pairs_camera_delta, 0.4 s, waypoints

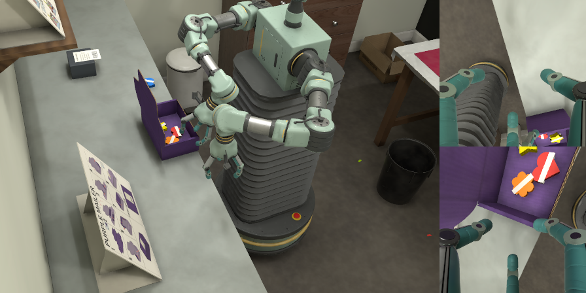R -102 -47 1836, -51 64 57, 85 27 46, 68, tips 0 -42 147, 37 21 147, -36 21 146. L 6 76 1671, -6 69 72, -80 39 -44, 90, tips 0 53 146, 46 -27 147, -46 -26 147. Base. Camera 2269, 6 -69 -72

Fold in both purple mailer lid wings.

R: position x=-43 y=-91 z=+37 rotation rx=+2.6 ry=+6.6 rz=-9.8 grip=-20 thumb thumb_x=+0 thumb_y=+13 thumb_z=-1 index index_x=-13 index_y=-7 index_z=-2 middle middle_x=+12 middle_y=-7 middle_z=-1 | L: position x=-51 y=-89 z=+19 rotation rx=-0.9 ry=+12.7 rz=+13.1 grip=-34 thumb thumb_x=+0 thumb_y=-19 thumb_z=+0 index index_x=-17 index_y=+10 index_z=+0 middle middle_x=+17 middle_y=+10 middle_z=+0 | base forward=+0 left=+0 turn_left=+0.0
